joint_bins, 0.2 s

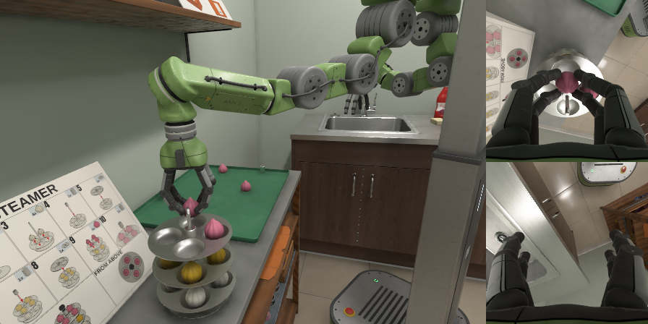R joints 24 -32 92 58 107 163 -7, 410 -341 212, 0 0 -100, 0 100 0, 126, tips 18 -74 147, 18 74 147, -18 74 147, -18 -74 147. L joints 78 47 26 31 133 131 103, 210 782 198, 0 -1 -100, -67 -75 1, 17, tips 18 17 145, 18 -16 146, -18 -16 146, -18 16 146. Torso joints 762. Base. Camera -290 1076 490, 70 -63 -33, -68 -73 -5

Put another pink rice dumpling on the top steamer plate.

128 127 128 128 128 128 128 255 128 128 128 128 128 128 128 128 128 128 128 128 128 129 126 128 129 127 129 6 128 128 128 128 128 128 128 128 128 128 128 128 128 128 128 128
